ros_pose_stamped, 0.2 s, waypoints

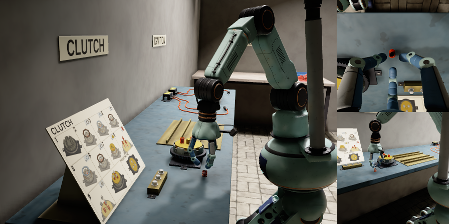R 300 362 47, 0 0 -100, 56 83 0, 31, tips 0 -23 146, 20 11 146, -20 11 146. Base. Camera 290 1419 476, 13 -96 -24, -99 -14 3
pose: {position: {x: 0.3004, y: 0.3620, z: 0.0475}, orientation: {x: -0.290, y: -0.957, z: 0.000, w: 0.000}}
gripper: {position: 0.0306}
thumb: {thumb_x: 0.0000, thumb_y: -0.0234, thumb_z: 0.1465}
index: {index_x: 0.0203, index_y: 0.0112, index_z: 0.1461}
middle: {middle_x: -0.0201, middle_y: 0.0115, middle_z: 0.1465}
base: {forward: 0.0000, left: 0.0000, turn_left: 0.000}

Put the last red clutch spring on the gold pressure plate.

pose: {position: {x: 0.3004, y: 0.3626, z: 0.0473}, orientation: {x: -0.290, y: -0.957, z: 0.003, w: -0.002}}
thumb: {thumb_x: 0.0000, thumb_y: -0.0243, thumb_z: 0.1467}
index: {index_x: 0.0204, index_y: 0.0114, index_z: 0.1461}
middle: {middle_x: -0.0201, middle_y: 0.0114, middle_z: 0.1465}
